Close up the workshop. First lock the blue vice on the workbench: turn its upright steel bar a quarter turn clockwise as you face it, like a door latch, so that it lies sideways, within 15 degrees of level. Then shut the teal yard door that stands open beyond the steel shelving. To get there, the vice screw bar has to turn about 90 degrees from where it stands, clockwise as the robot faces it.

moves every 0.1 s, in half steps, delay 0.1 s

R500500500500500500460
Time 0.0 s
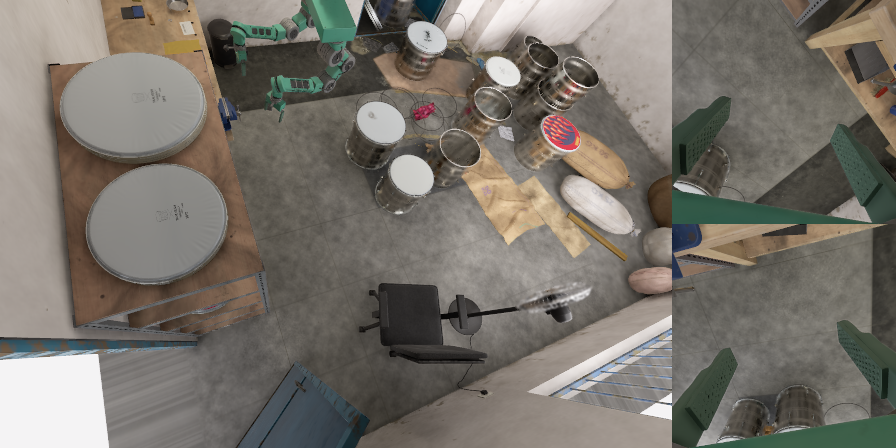C567 R422902656496600491461507592104e493868720 L478902574488599498420491560104e555875630

R507504485499498503460
R519512464498494507460
R530520439496488512500
R539524421495484516460
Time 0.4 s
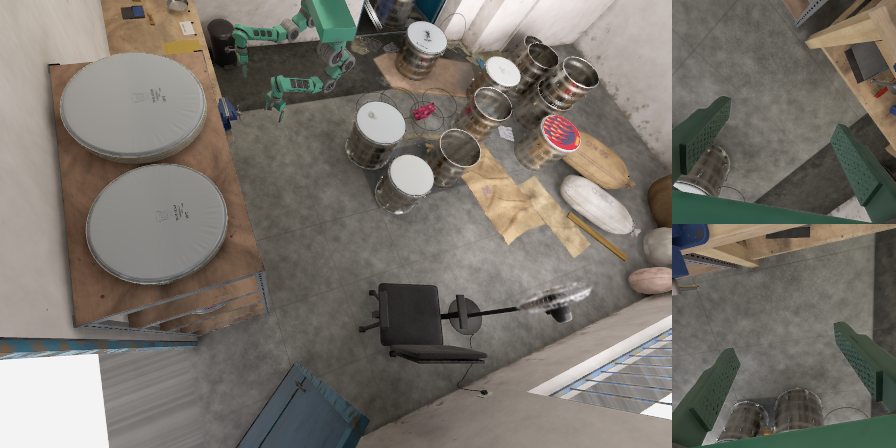C567 R424903652493599490458506590093e494869720 L478902574488599498420491560104e555875630

R539526411494484519460
R538528407494482521460
R535528404493480522460
R532528400493480523460
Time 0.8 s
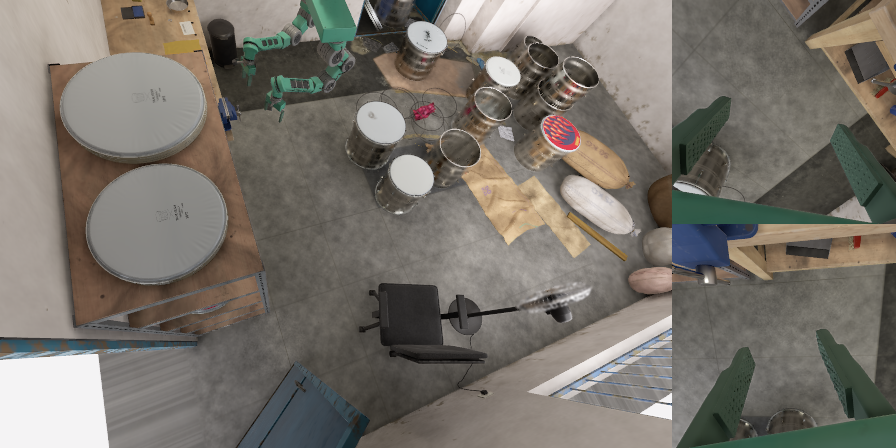C567 R432909634482597485446503584057e498874716 L478902574488599498420491560104e555875630

R525528401491478524460
R520528398492476526460
R511526403490476527465
R504524408490478527500
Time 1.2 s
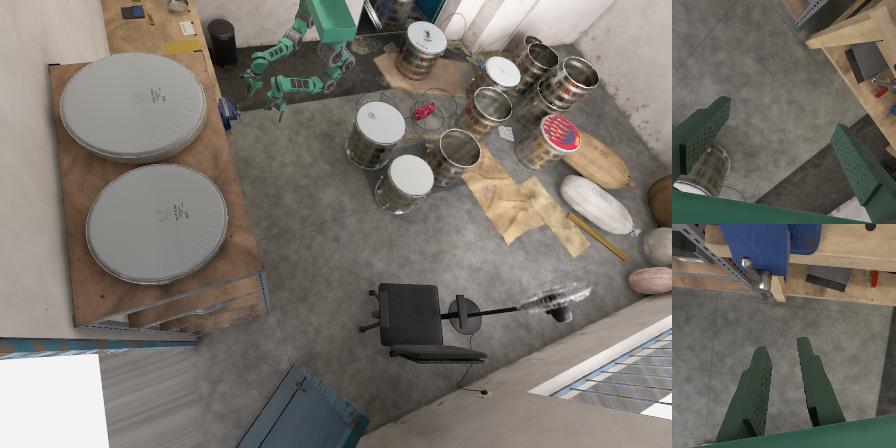C567 R437915613468592477434496575021e500876710 L478902574488599498420491560104e555875630

R497524418491478524500
R491520429493480522500
R488516441494482519500
R486510452493486517500
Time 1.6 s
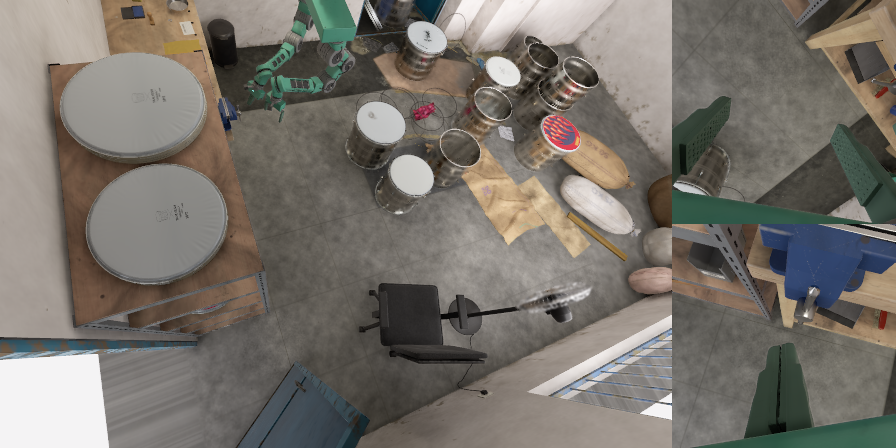C567 R436919597459585467425489565000e501877705 L478902574488599498420491560104e555875630

R487506468496490512500
R494504487
hold
hold
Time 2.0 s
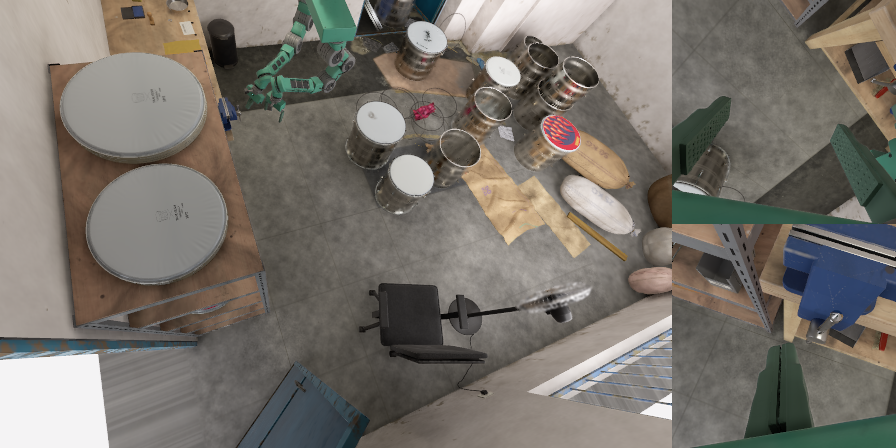C567 R435920592455581463422485561000e501877702 L478902574488599498420491560104e555875630

hold
R481514487
R464526476
R455530473
R454526478
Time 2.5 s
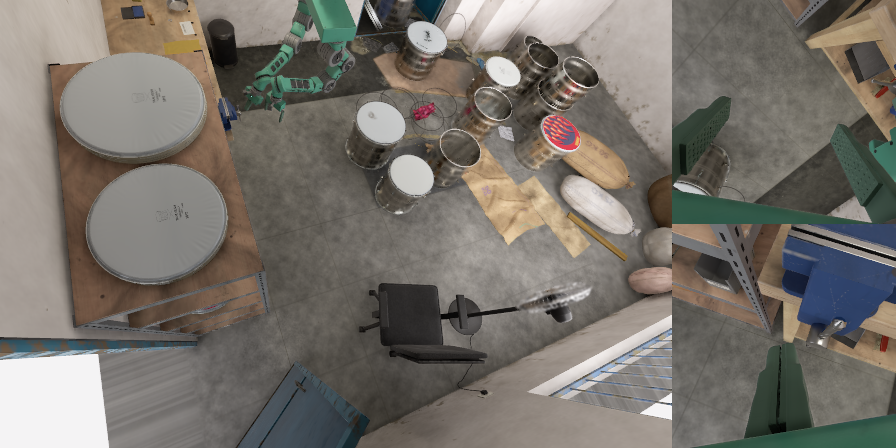C567 R431923590455581463422485561000e499876699 L478902574488599498420491560104e555875630

R454524490
R458516500
R467504515
R477494527
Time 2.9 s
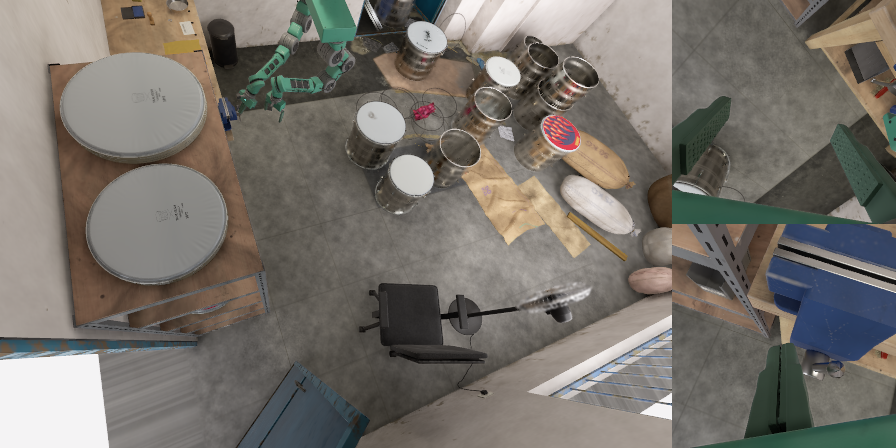C567 R422928587455581463422485561000e494873695 L478902574488599498420491560104e555875630

R484488535
R484486539
R483488542
R481498544
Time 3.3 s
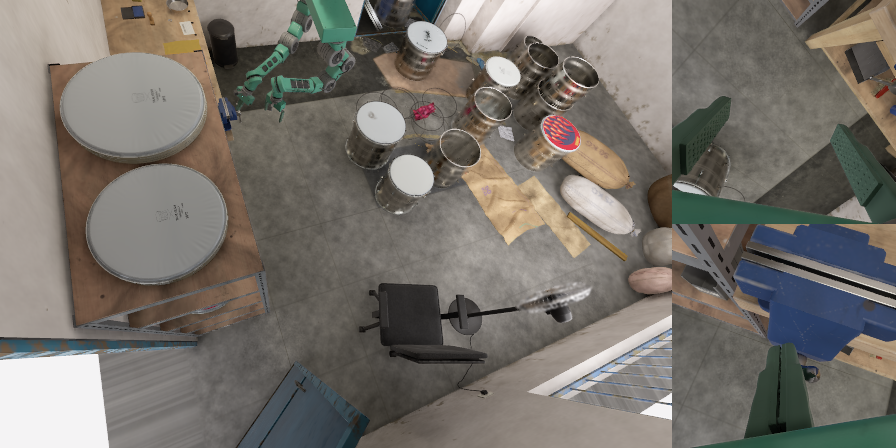C567 R419926593455581462422485561000e494875699 L479902574488599498420491560104e555875630

R483508544
R485514543
R485520543
R486524539
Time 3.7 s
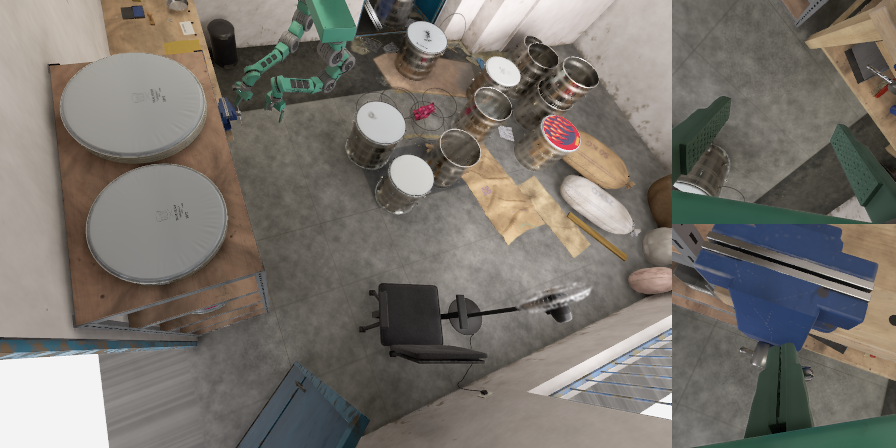C567 R415927601455581462422485561000e495878705 L478902574488599498420491560104e555875630

R489530536
R493532530
R495532523
R498530518
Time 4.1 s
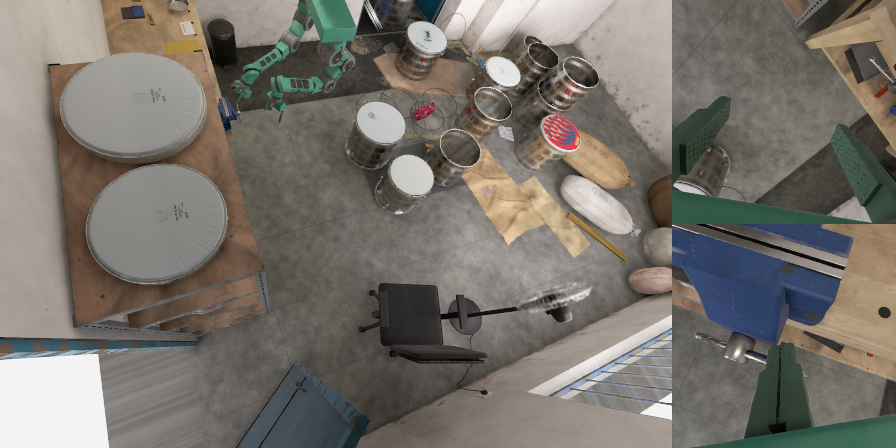C567 R413931607455581462422485561000e495881709 L478902574488599498420491560104e555875630

R499526511
R501524508
hold
hold
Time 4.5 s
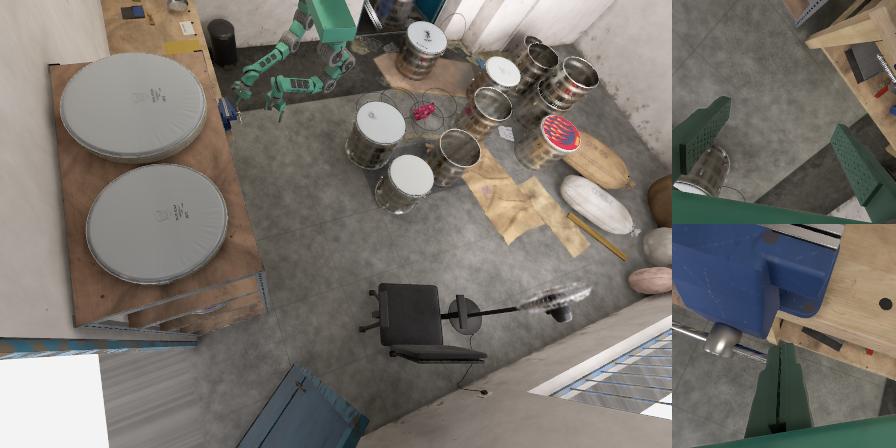C567 R412936609455581462422485561000e496882710 L478902574488599498420491560104e555875630

hold
hold
R500488500498506501500
R499474503496514499540
R496458508493524498540
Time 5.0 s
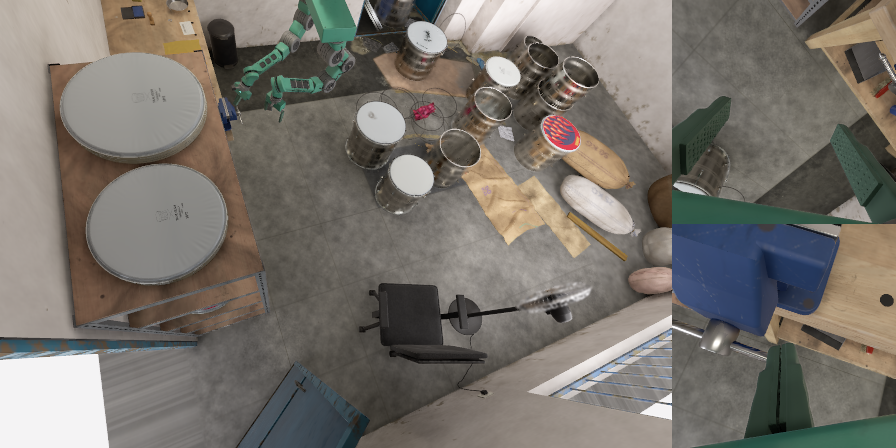C567 R412936610454581463423485562000e496882710 L478902574488599498420491560104e555875630

R495450516490530497540e506488504 Le500502500
R494444525490532495540e507492508
R493438534490534495540e508492510 Le500504500
R490436546490536495540
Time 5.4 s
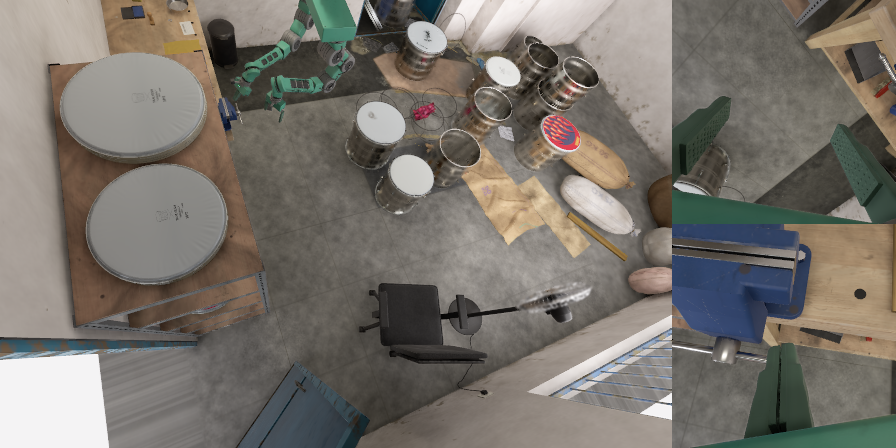C567 R411927613449580467436491576002e497881711 L478902574487599498420491560104e555876630

R492434556490536495540
R491438566490536495540
R487436574490536495540
R485436581490534495540
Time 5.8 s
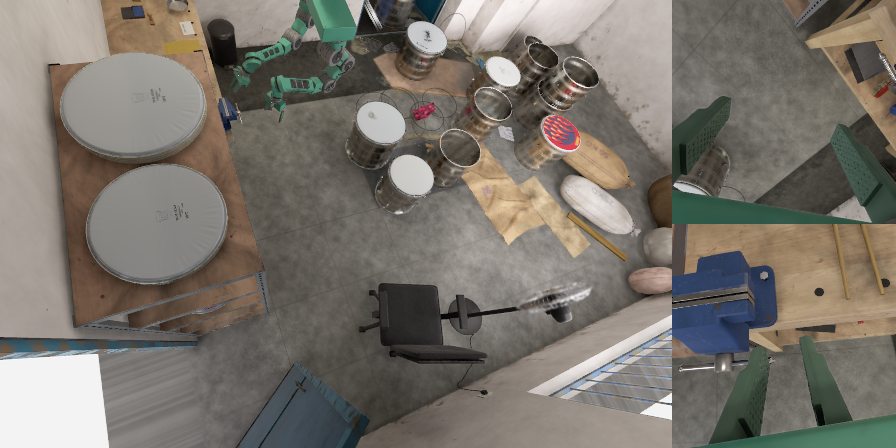C567 R410913624445579474457499590035e499881716 L478902574488599498420491560104e555876630

R485434587492534494540
R486438594492532496540
R486440596492530496540
R487444597492530496532
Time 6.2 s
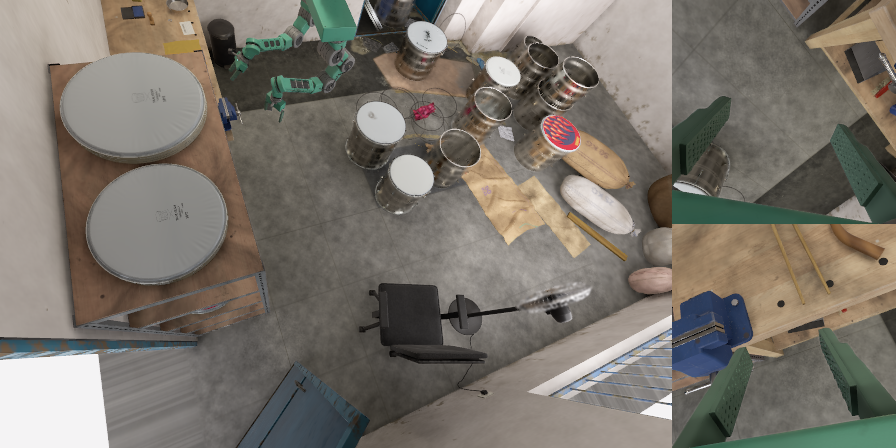C567 R407900641442580482479507598071e501880721 L478902574488599498420491560104e555876630

R486446596492528496500
R486454589494524496500
R488460582497520497500
R490466569497516497500
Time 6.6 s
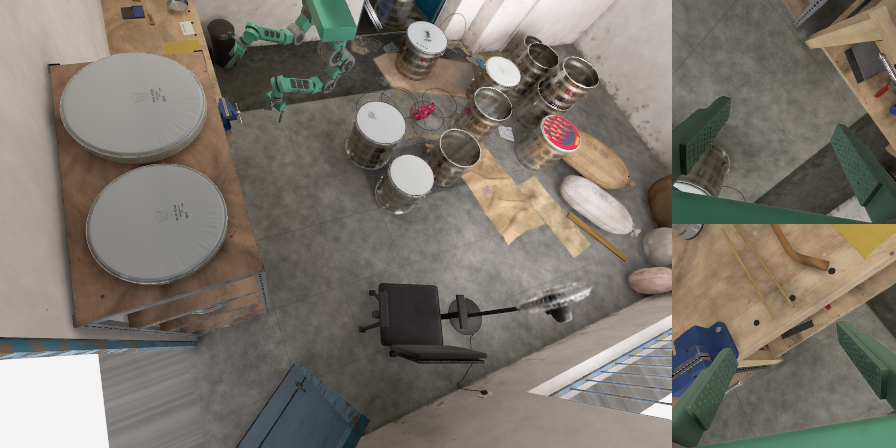C567 R404889660441580488499514599103e503880727 L478902574488599498420491560104e555876630

R493472555497514499500
R496484533
R498496511500504500500
R498500501
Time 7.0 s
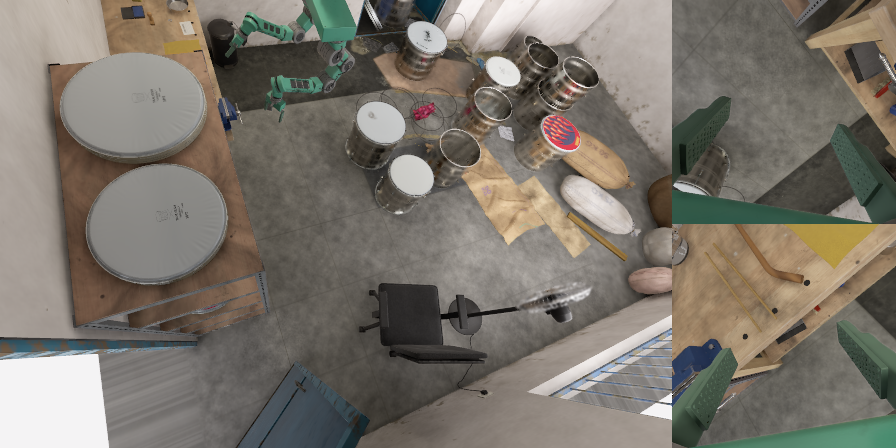C567 R403884671441581492508516598103e503879729 L478902574488599498420491560104e555876630

hold
hold
B501502502
B504507509
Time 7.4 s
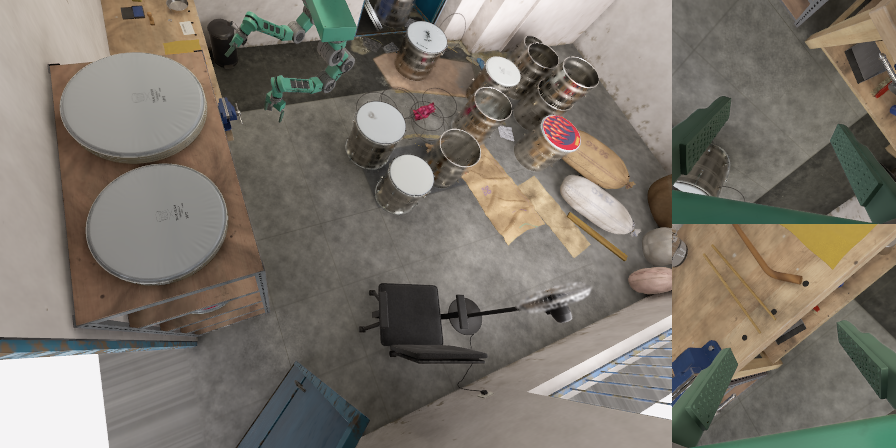C567 R403884672441581492509516598103e503879729 L478902574488599498420491560104e555876630

B509515520
B513524530
B517532539
B521539548
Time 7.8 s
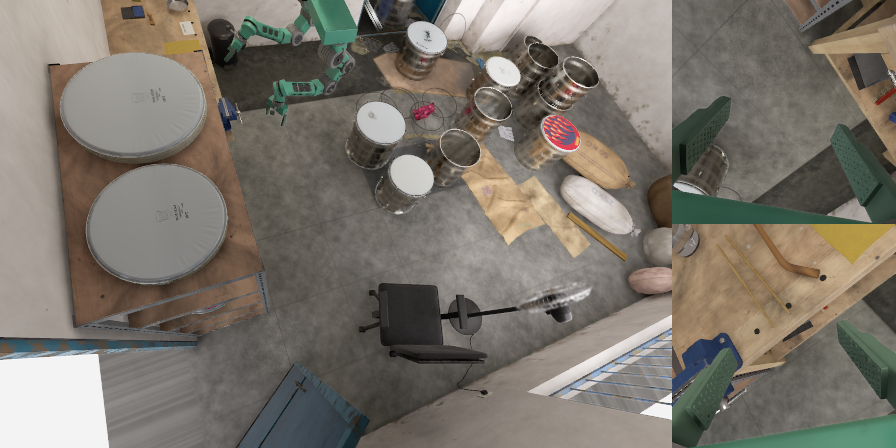C567 R402884658442581489503515599103e500879720 L483903565488599497417491555104e557876624

B524545556
B526550562
B528555568
B529558572
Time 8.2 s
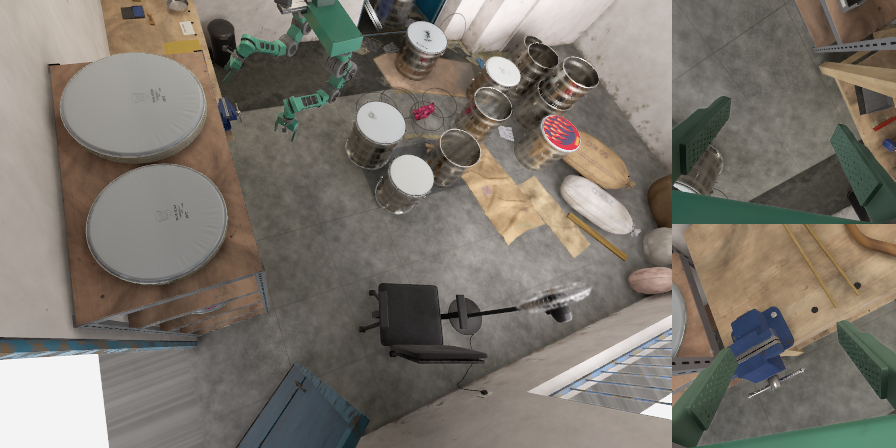C567 R406884614444581480487515598103e491879692 L501902536488599495409491541104e563876607

B530560574
B531561575
B530560574
B530559573
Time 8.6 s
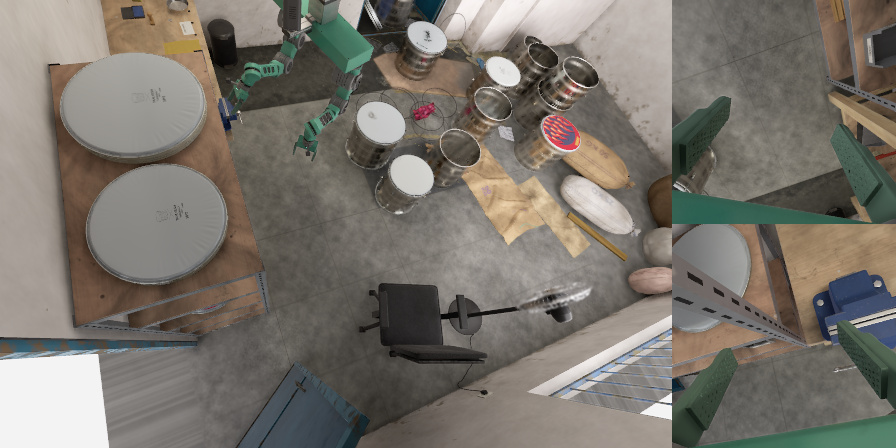C567 R422884557450581468465515593103e487879653 L532902502489599493402491519104e577876586

B528556570
B527553566
B524548559
B522541552
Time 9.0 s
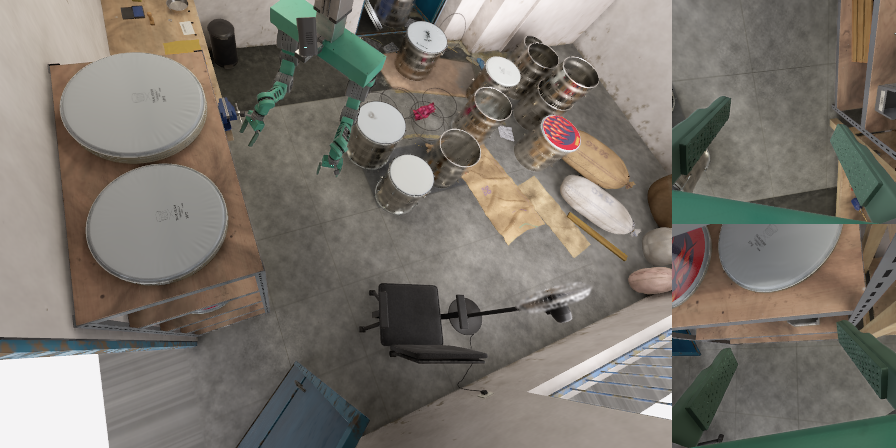C567 R449884508458581458446515583103e492879615 L568902478491599491400491498104e594876569

B519534543
B515527534
B511520526
B507512516
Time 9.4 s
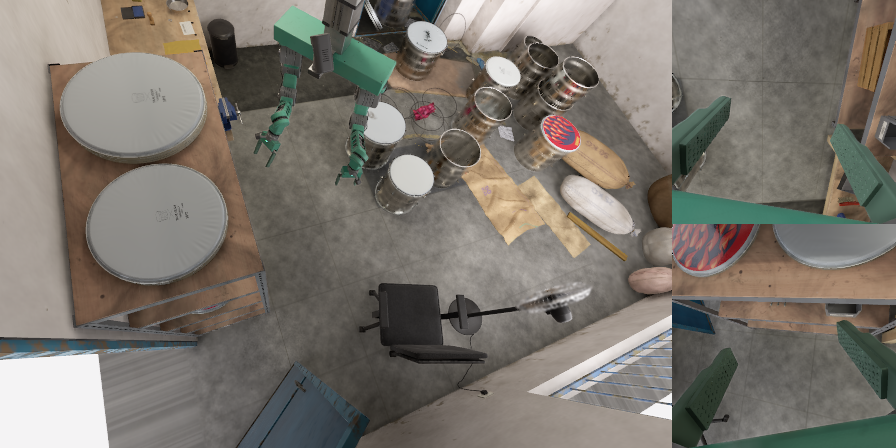C567 R472884479465581453435515575103e500879592 L594902466493599490402491484104e607876560

hold
B503501501
B506502502
B511503505
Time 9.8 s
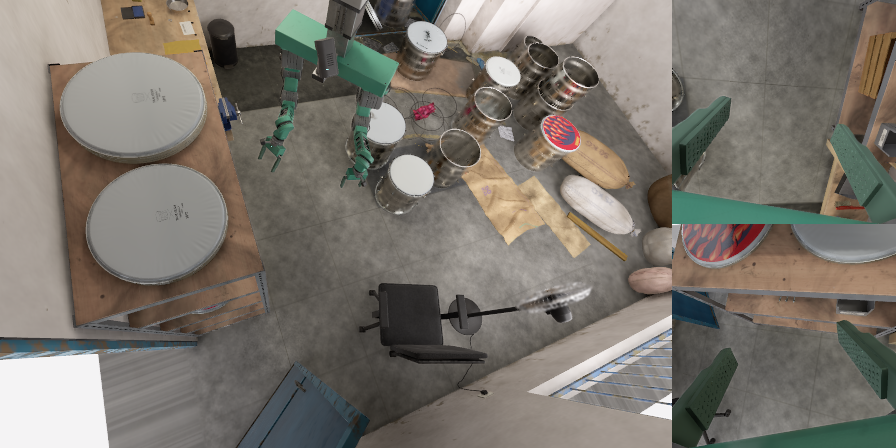C567 R477884474466581452433515573103e502879587 L599903465493599490402491481104e610876558

B516505506
B521506508
B525507510
B528508511
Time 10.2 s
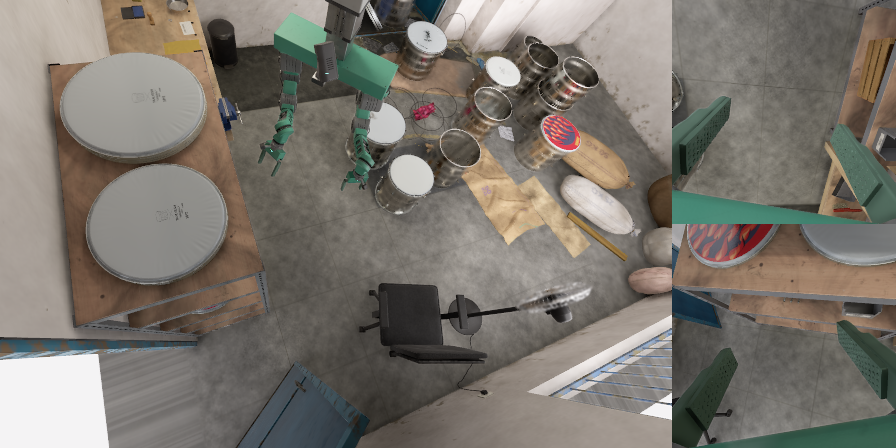C567 R478884466467581451432515571103e500879579 L600903459493599489403491479104e609876553

B532509513
B536511515
B540512516
B544513517
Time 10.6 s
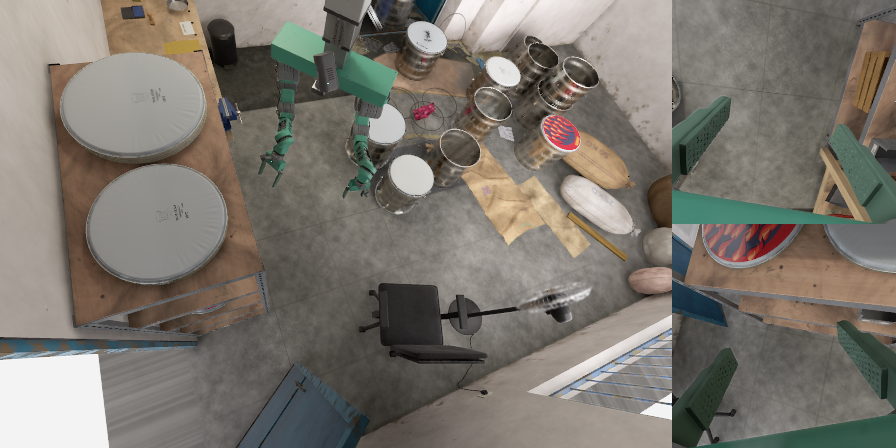C567 R480884449469581450429515569103e499879563 L603903446494599489403491476104e608876541

B547513518
B550514519
B554516521
B556517523
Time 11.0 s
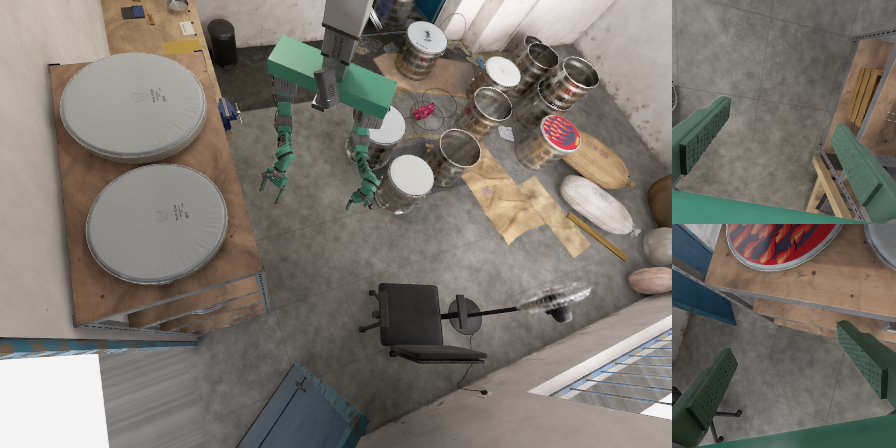C567 R485884424472581448425515565103e497879539 L608903428494599489405491470104e608876522

B559517524
B561518524
B563519525
B564519526
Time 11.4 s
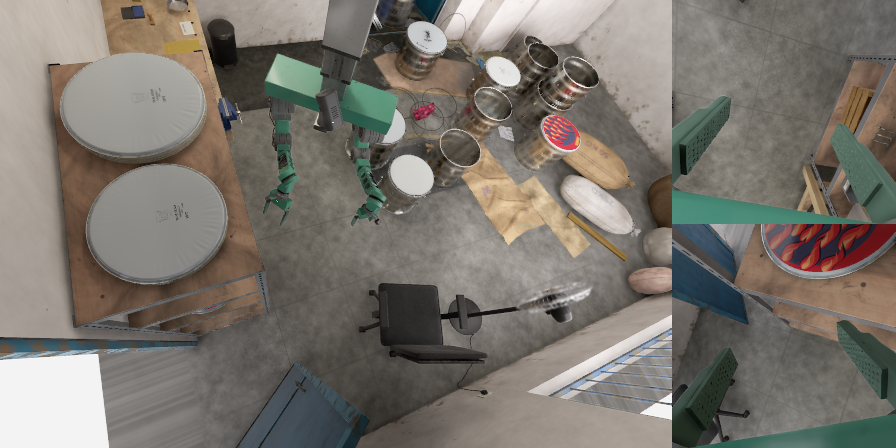C567 R493884392476581446421515559103e497879507 L615903405495599488407491463104e609876499

B566520526
B568520527
B570521528
B570521528
